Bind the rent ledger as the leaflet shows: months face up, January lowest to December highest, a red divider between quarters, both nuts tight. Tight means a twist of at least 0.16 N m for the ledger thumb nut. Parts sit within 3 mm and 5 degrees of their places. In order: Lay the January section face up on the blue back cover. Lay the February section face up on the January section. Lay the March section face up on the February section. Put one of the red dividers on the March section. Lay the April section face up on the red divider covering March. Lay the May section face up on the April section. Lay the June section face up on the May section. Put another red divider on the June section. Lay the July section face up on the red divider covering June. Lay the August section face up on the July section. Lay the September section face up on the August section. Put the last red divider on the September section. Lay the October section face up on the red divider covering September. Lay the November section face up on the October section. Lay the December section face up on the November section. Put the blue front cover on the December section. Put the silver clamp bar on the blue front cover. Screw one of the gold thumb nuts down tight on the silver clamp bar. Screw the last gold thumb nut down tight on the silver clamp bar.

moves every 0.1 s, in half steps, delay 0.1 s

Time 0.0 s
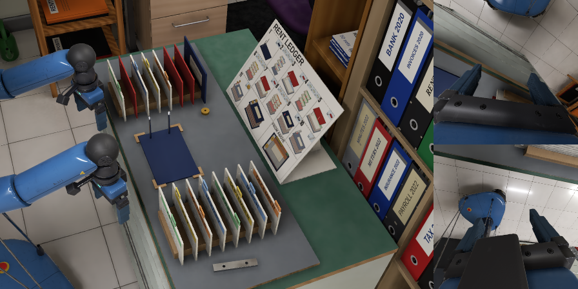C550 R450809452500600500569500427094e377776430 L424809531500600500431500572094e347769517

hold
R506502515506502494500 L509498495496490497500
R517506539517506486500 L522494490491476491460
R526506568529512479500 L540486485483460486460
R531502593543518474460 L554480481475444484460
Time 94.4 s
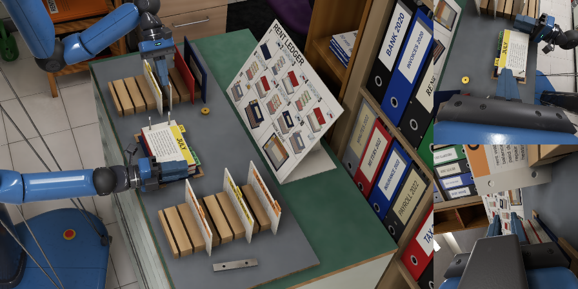C550 R495809487597500525500600500022e372776443 L479780542525575440408500461000e396774560

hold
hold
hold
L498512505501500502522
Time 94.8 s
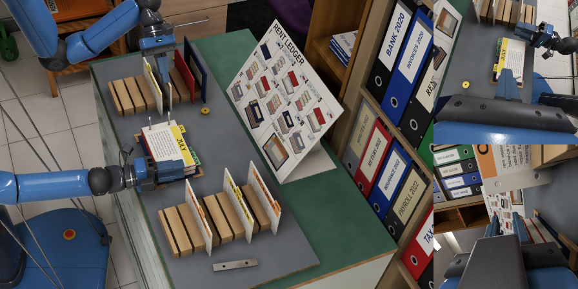C550 R494808487597500525500600500028e371775442 L479779541525575439408500461000e396774560

L494528515503500501500
L491542521504500500500
L489550525505500502500
L490544524505500502500
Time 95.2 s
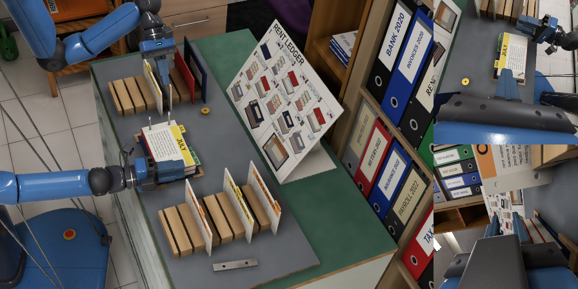C550 R495808487597500525500600500028e371775443 L477786545525577441408500461000e393775559

L493534520
L496518509
L499504503
hold
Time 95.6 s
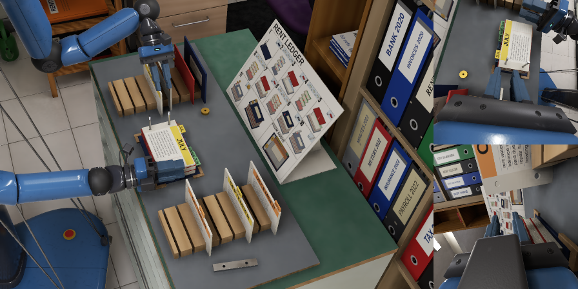C550 R495808487597500525500600500028e371775443 L476792548524578442408500461022e391775559

hold
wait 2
L497520506503500501500
L493542516
L490562524504500503500
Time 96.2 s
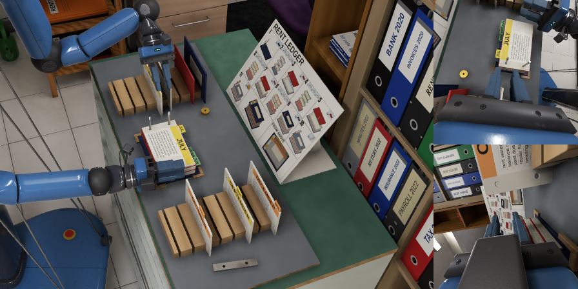C550 R495808487597500525500600500028e371775443 L476797550524579443408500461022e389775559

L487572526505500502500
L488566523505500502500
L492550518
L496528509503500501500
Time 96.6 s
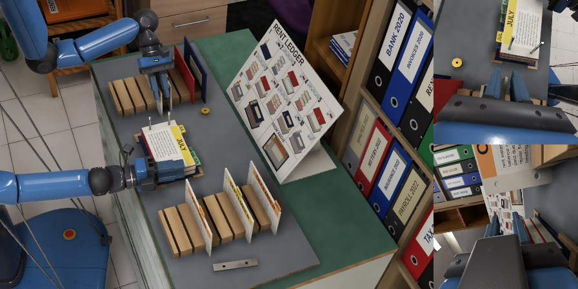C550 R495808487597500525500600500028e371775443 L473809554523581445408500462022e386776558

hold
L500500500
L500498500500500500478
hold
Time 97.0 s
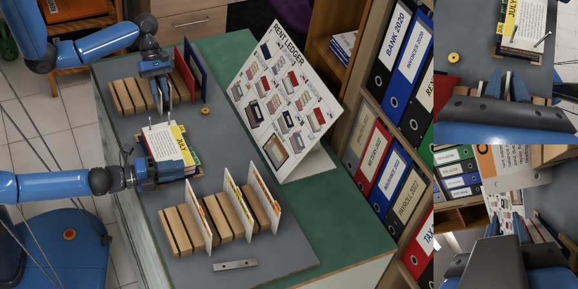C550 R495808487597500525500600500028e371775443 L473812555523581446408500462022e386776558

hold
hold
L500500500
hold
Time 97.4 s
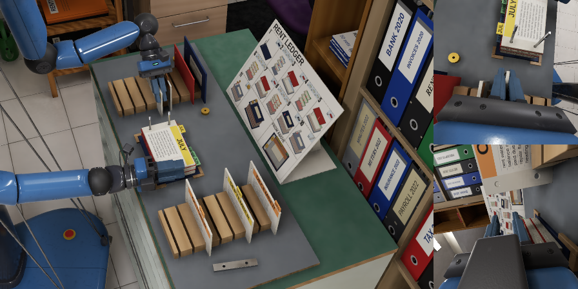C550 R495808487597500525500600500028e371775443 L473812555523581446408500461009e386776558

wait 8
L502496499500500500500
L506478490497500499500
L511452478496500497500
L516430463496500497500
L521416452494500497500
